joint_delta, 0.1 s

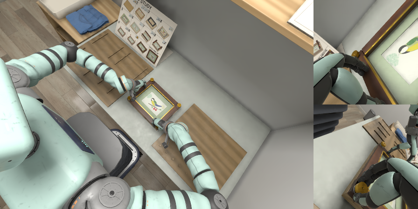R joints 57 66 -82 112 105 -39 -34, 362 -163 54, 0 0 -100, 4 100 0, 20, tips 12 23 105, 20 55 106, 6 56 106. L joints 55 37 -75 107 48 -92 112, 453 70 49, 0 0 -100, -100 3 0, 61, tips 13 -2 105, 20 -76 105, 5 -76 105. Torso joints 300. Base. Camera 183 -228 871, 31 18 -93, 68 -73 8

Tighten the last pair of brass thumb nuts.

R501497503493520488478483t502519493i498490497m500489496 L497498497494495508497501t500500500i500500500m500499501 B500500500
